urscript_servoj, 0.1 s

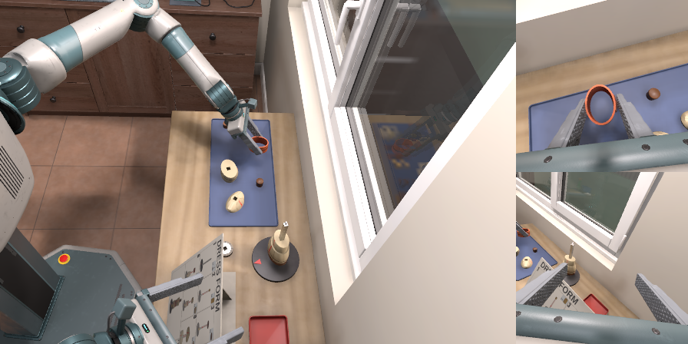R joints 41 39 -12 131 -120 81 4, 628 -189 401, 71 55 -43, 67 -72 18, 128. L joints 93 65 -122 98 -124 36 55, 679 485 81, 54 0 -84, 1 -100 0, 55. Torso joints 723. Base. Camera 666 -423 1189, 2 58 -81, 99 9 8
servoj([0.7243, 0.6736, -0.2078, 2.2935, -2.0965, 1.4196, 0.0652]) # right
rq_move(0) # right
servoj([1.6181, 1.1368, -2.1379, 1.7113, -2.1661, 0.6284, 0.9677]) # left
rq_move(146) # left
set_torso([0.723])
set_base([0.000, 0.000, 0.0000])

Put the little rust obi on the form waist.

servoj([0.7210, 0.6734, -0.2078, 2.2927, -2.0978, 1.4174, 0.0631]) # right
servoj([1.6846, 1.0990, -2.0982, 1.7289, -1.9720, 0.6576, 0.6860]) # left
rq_move(166) # left
set_torso([0.724])
